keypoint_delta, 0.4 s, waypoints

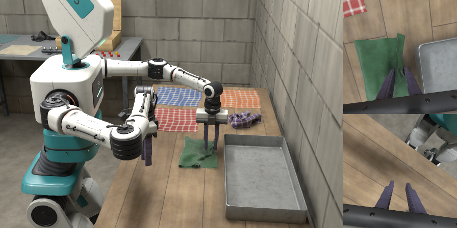R -93 773 1313, 0 100 0, -35 0 94, 36. L 169 843 1542, 0 100 0, 99 0 -13, 28. Base. Camera 876, 0 41 91, 100 0 0

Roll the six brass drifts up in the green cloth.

R630517581479500496522500503 L470442555498499478498499480 B500500500
